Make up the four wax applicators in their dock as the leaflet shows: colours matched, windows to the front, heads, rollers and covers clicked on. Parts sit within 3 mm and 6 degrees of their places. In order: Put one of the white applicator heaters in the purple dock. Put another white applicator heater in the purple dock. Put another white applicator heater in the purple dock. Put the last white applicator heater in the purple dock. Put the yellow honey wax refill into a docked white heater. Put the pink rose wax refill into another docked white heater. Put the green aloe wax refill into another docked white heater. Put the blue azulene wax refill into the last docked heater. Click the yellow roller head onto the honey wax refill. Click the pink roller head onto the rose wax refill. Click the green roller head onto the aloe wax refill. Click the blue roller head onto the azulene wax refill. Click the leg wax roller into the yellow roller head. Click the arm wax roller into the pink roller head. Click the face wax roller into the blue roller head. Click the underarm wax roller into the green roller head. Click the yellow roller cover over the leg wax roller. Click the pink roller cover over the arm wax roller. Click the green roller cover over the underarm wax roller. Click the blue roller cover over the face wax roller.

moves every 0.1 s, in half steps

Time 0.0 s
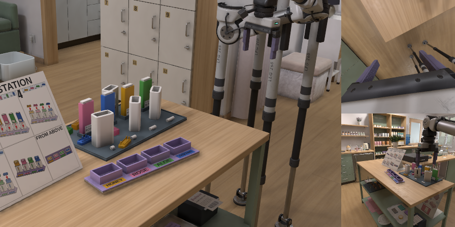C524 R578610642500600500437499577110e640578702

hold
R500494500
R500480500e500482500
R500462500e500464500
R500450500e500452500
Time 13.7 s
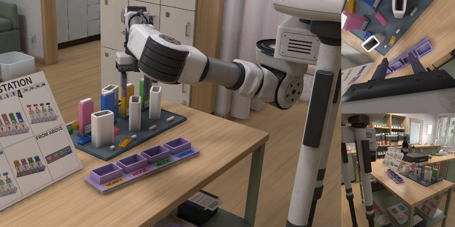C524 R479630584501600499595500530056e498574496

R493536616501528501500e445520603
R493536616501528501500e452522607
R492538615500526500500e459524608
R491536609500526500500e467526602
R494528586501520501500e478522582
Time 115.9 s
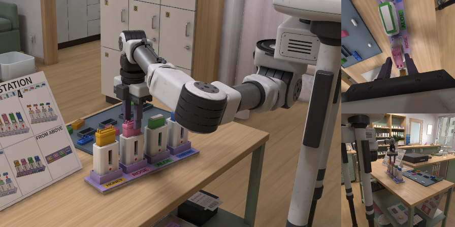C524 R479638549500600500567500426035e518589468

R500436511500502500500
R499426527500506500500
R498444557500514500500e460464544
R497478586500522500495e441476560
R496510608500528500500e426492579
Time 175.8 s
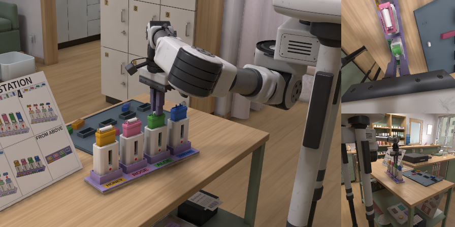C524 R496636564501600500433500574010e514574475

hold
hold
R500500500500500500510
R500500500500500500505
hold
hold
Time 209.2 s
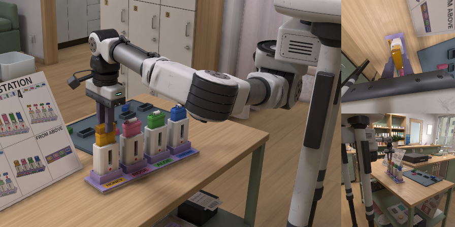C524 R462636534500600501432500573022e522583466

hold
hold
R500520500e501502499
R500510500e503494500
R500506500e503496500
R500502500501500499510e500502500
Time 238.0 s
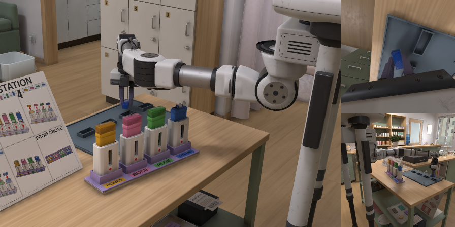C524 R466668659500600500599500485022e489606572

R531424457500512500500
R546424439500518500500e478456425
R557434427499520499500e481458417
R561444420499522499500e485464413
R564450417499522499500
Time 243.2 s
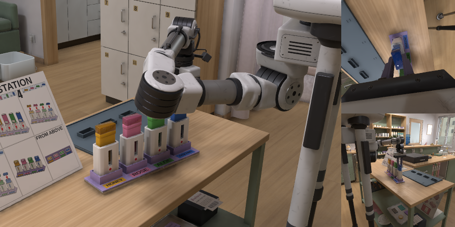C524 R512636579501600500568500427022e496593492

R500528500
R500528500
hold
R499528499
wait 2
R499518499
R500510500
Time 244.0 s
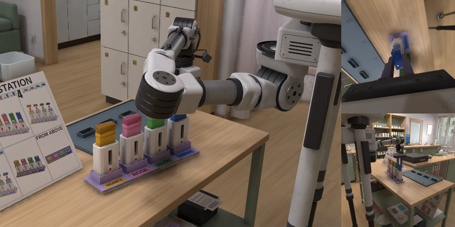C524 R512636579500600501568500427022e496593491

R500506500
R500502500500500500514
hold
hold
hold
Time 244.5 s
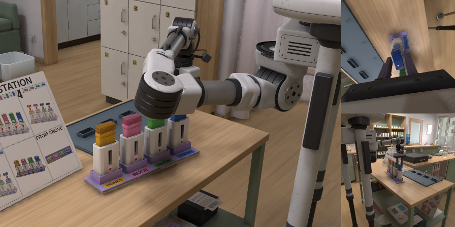C524 R512636579501600500568500427036e496593492

R500496500500500500540
R499484499500502500540e504480496
R497466494500502500530e513456490
R493440482500500500500e528434477
R490422468e538438467
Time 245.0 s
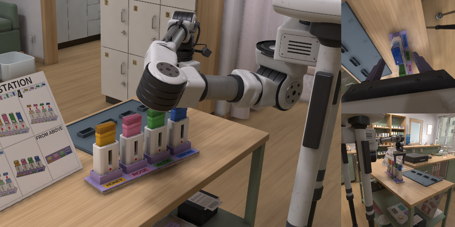C524 R512630578501600500567500426076e499586489

R482416449e559436446
R477422435e569450438
R472430423e583452433
R469438417e577476435
R468444416e580476441
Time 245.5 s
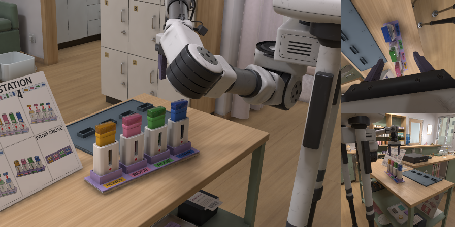C524 R506612564501600501568500426080e516574474

R471450418e576480451
R477460435499500501500e558484467
R484474456
R491488480
hold
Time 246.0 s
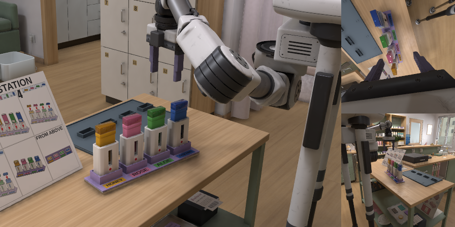C524 R500602548500600501568501426080e528572466

R500500500
hold
hold
hold
hold
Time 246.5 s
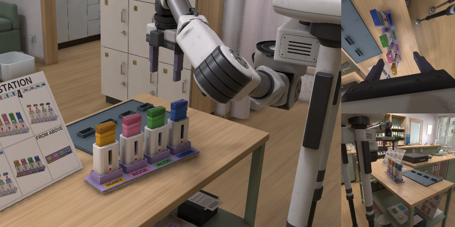C524 R500602548500600500568500426080e527572466

hold
hold
hold
hold
hold
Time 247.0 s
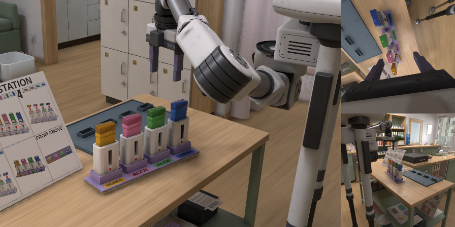C524 R500602548500600500568500426080e527572466

done
